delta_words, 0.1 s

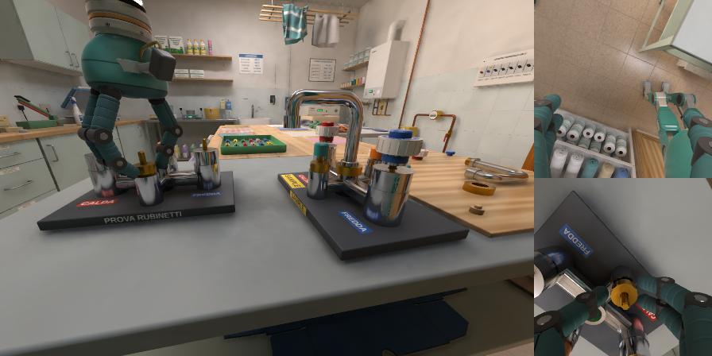R -175 71 261, -4 100 -4, -48 -5 -88, 30, tips 0 -24 145, 12 23 146, -12 23 146. L -428 -105 -112, 0 100 0, 87 0 50, 126, tips 0 75 145, 12 -74 147, -12 -74 147. Base. Head -30 20. Camera 1011, 0 34 94, 100 0 0

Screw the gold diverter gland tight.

R left 1 ccw 28 open 1t500500500i500500500m500500500 L right 0 B500500500
